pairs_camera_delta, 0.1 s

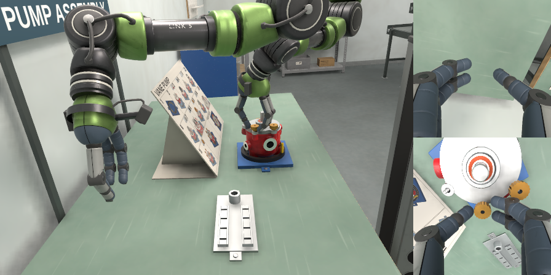R 138 -37 883, 8 91 41, 85 15 -51, 24, tips 0 -21 146, 12 20 147, -12 21 147. L -156 76 508, 9 91 41, 2 41 -91, 30, tips 0 24 145, 12 -23 147, -12 -23 146. Base. Camera 1319, -9 -91 -41

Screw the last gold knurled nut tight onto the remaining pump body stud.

R: position x=+0 y=+0 z=-1 rotation rx=-0.3 ry=-1.9 rz=-0.4 grip=-9 thumb thumb_x=+0 thumb_y=+5 thumb_z=+0 index index_x=+0 index_y=-5 index_z=+0 middle middle_x=+0 middle_y=-5 middle_z=+0 | L: position x=+0 y=+0 z=+0 thumb thumb_x=+0 thumb_y=+0 thumb_z=+0 index index_x=+0 index_y=+0 index_z=+0 middle middle_x=+0 middle_y=+0 middle_z=+0 | base forward=+0 left=+0 turn_left=+0.0
